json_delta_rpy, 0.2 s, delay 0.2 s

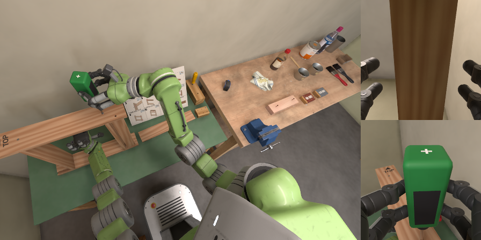R 552 146 580, 46 83 -32, 88 -47 4, 34, tips 19 -21 144, 18 30 147, -18 29 147, -18 -21 143. L 557 289 366, 0 -2 100, 100 0 0, 105, tips 18 60 147, 18 -60 147, -18 -60 147, -18 60 147. Base. Camera 175 56 1035, 35 -27 -90, -41 -90 11

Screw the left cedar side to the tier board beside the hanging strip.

{"right": {"grip": 0.15}}
